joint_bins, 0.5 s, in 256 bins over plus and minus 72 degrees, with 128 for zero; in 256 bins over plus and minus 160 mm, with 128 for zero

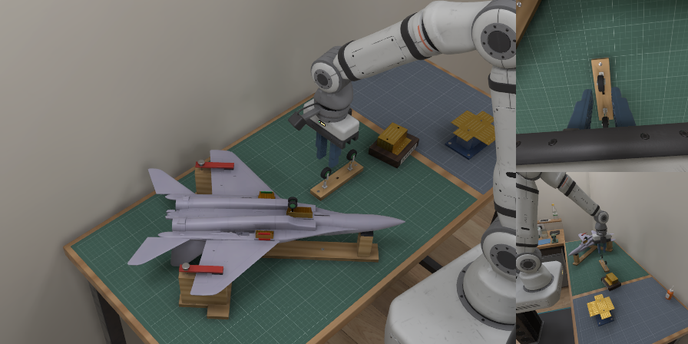R joints -15 12 121 0 47 -82, 463 105 101, -1 0 -100, 99 12 -1, 24. Torso joints 396. Camera -315 817 1131, 57 -40 -72, -57 -82 0

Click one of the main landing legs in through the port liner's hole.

127 131 130 128 122 128 55 128
